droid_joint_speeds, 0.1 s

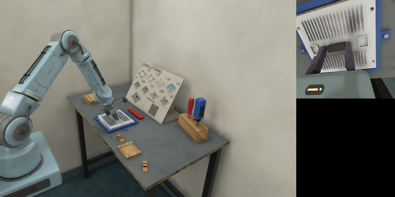R joints -32 46 -14 113 -18 -2 -136, 578 170 836, 42 0 -91, -1 -100 -1, 47. Torso joints 529. Base. Camera 71 -796 1481, 55 72 -43, 81 -59 4

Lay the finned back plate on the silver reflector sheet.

[0.00, 0.00, 0.00, 0.00, 0.00, 0.00, 0.00, 0.27, 0.000, 0.000, 0.000, 0.00]
